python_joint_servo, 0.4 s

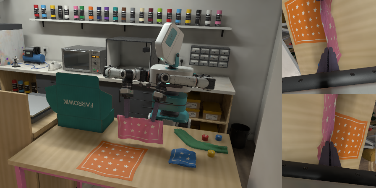R joints 104 41 -90 90 -90 80 -42, 587 -185 171, 35 13 -93, 94 1 35, 2. L joints 103 10 -88 74 -95 82 -26, 584 -19 172, 35 -12 -93, -93 0 -36, 2. Torso joints 318. Base. Camera 1812 224 747, -92 -24 -32, -27 96 4
right.servo_j([1.812, 0.715, -1.575, 1.563, -1.573, 1.396, -0.737])
right.gripper.move(0.002)
left.servo_j([1.793, 0.171, -1.539, 1.295, -1.655, 1.431, -0.454])
left.gripper.move(0.002)
torso.move(0.318)
base.move(0.000, 0.000, 0.000)

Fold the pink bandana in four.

right.servo_j([1.763, 0.743, -1.598, 1.624, -1.691, 1.283, -0.695])
right.gripper.move(0.000)
left.servo_j([1.759, 0.192, -1.589, 1.365, -1.771, 1.338, -0.390])
left.gripper.move(0.000)
